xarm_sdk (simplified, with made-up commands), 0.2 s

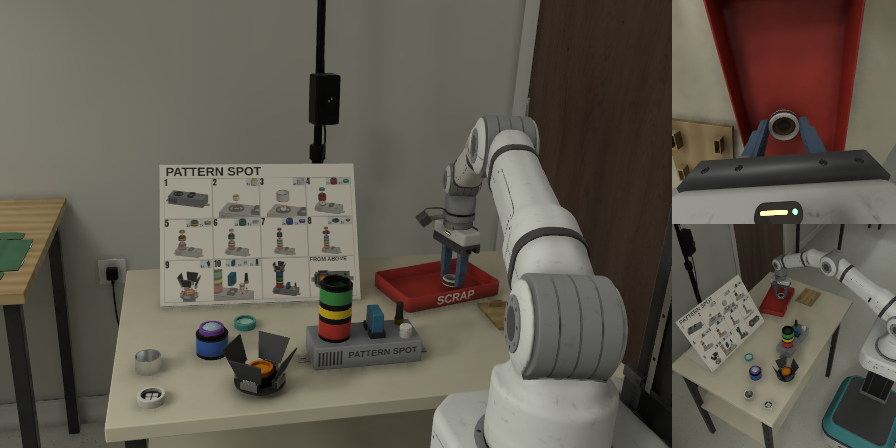R -116 -704 36, 0 0 -100, 23 -97 0, 43. Base. Camera 478 619 666, -22 -91 -34, -97 22 4
arm.set_servo_cartesian([-116.0, -704.2, 36.4, 179.8, 0.1, 13.1])
arm.set_gripper_position(334)
base.move(0.0, 0.0, 0.0)

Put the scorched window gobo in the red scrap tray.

arm.set_servo_cartesian([-116.2, -704.3, 26.0, 179.6, 0.2, 13.1])
arm.set_gripper_position(321)
